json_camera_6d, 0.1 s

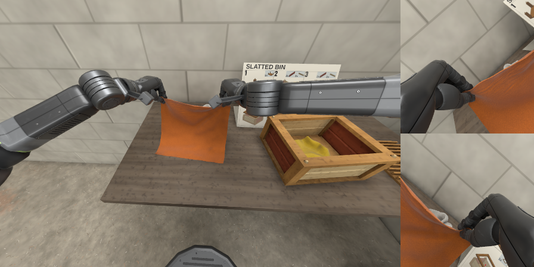R 87 -118 504, -9 29 95, -18 -95 27, 0, tips 14 40 125, 23 47 125, 6 48 125, -10 43 56, -22 42 51. L -146 -131 521, 19 32 93, -34 91 -24, 0, tips 16 -43 125, 24 -51 126, 4 -45 125, -10 -43 56, -22 -42 51. Base. Head 3 35. Camera 468, -1 -71 -70
{"right": {"position": [0.087, -0.118, 0.504], "rotation": [-0.979, 0.147, -0.138, -0.180, -0.945, 0.272], "gripper": 0.000, "thumb": [0.014, 0.040, 0.125], "index": [0.023, 0.047, 0.125], "middle": [0.006, 0.048, 0.125], "ring": [-0.010, 0.043, 0.056], "little": [-0.022, 0.042, 0.051]}, "left": {"position": [-0.146, -0.131, 0.521], "rotation": [0.922, 0.267, -0.282, -0.337, 0.910, -0.240], "gripper": 0.000, "thumb": [0.016, -0.043, 0.125], "index": [0.024, -0.051, 0.126], "middle": [0.004, -0.045, 0.125], "ring": [-0.010, -0.043, 0.056], "little": [-0.022, -0.042, 0.051]}, "base": [0.000, 0.000, 0.000], "head": [0.050, 0.618]}

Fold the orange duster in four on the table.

{"right": {"position": [0.088, -0.120, 0.526], "rotation": [-0.980, 0.147, -0.137, -0.180, -0.946, 0.269], "gripper": 0.000, "thumb": [0.017, 0.062, 0.115], "index": [0.020, 0.038, 0.121], "middle": [0.005, 0.038, 0.120], "ring": [-0.011, 0.044, 0.056], "little": [-0.022, 0.042, 0.051]}, "left": {"position": [-0.144, -0.133, 0.542], "rotation": [0.922, 0.266, -0.281, -0.335, 0.912, -0.238], "gripper": 0.000, "thumb": [0.017, -0.067, 0.116], "index": [0.020, -0.038, 0.121], "middle": [0.005, -0.037, 0.119], "ring": [-0.010, -0.043, 0.056], "little": [-0.021, -0.041, 0.052]}, "base": [0.000, 0.000, 0.000], "head": [0.052, 0.617]}
